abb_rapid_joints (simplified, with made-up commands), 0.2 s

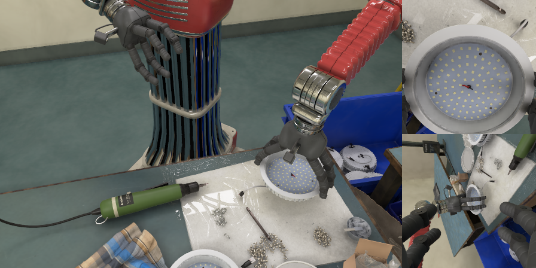R joints 118 6 -116 113 17 -15 -83, 398 239 271, 15 86 -48, -8 -48 -88, 79, tips 18 -48 147, 18 47 147, -18 47 147, -18 -47 147. L joints 52 94 -66 105 -92 69 -81, 365 561 71, 3 -1 -100, -5 -100 0, 126, tips 18 81 142, 18 -80 142, -18 -82 141, -18 81 142. Torso joints 404. Camera 886 648 689, -59 -38 -71, -54 84 -1
T_ROB_R: MoveAbsJ [118.3,6.4,-116.2,113.4,17.1,-15.3,-83.4], v10, fine, tool0;
T_ROB_R: g_MoveTo 79.0;
T_ROB_R: Set_thumb [18.1,-47.9,146.6];
T_ROB_R: Set_index [18.4,47.1,146.7];
T_ROB_R: Set_middle [-18.4,47.0,146.5];
T_ROB_R: Set_ring [-18.4,-47.3,146.8];
T_ROB_L: MoveAbsJ [51.7,94.1,-66.4,105.4,-92.4,69.5,-80.8], v10, fine, tool0;
T_ROB_L: g_MoveTo 126.1;
T_ROB_L: Set_thumb [18.2,80.6,142.0];
T_ROB_L: Set_index [18.4,-80.5,142.0];
T_ROB_L: Set_middle [-18.4,-81.6,141.4];
T_ROB_L: Set_ring [-18.4,80.9,141.8];
Set_torso [404.4];

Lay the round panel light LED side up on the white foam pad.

T_ROB_R: g_MoveTo 79.2;
T_ROB_R: Set_thumb [18.1,-47.7,146.6];
T_ROB_R: Set_index [18.4,47.7,146.4];
T_ROB_R: Set_middle [-18.4,47.4,146.5];
T_ROB_R: Set_ring [-18.4,-47.7,146.8];
T_ROB_L: MoveAbsJ [49.2,93.1,-68.6,103.0,-94.1,64.9,-83.2], v200, fine, tool0;
T_ROB_L: Set_thumb [17.2,57.6,149.0];
T_ROB_L: Set_index [19.4,-45.4,151.0];
T_ROB_L: Set_middle [-17.4,-44.5,151.4];
T_ROB_L: Set_ring [-17.4,46.1,150.7];
